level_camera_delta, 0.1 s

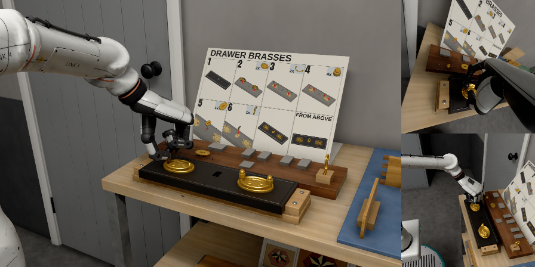R -92 411 881, 1 100 0, 87 -1 49, 0, tips 12 57 155, 37 75 157, 9 63 101, -14 59 91, -30 57 82. Base. Camera 471, -1 37 93, 100 3 0

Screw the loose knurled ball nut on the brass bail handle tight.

R500500500t505502499i497496498m500500500r500500500l500500500 B500500500
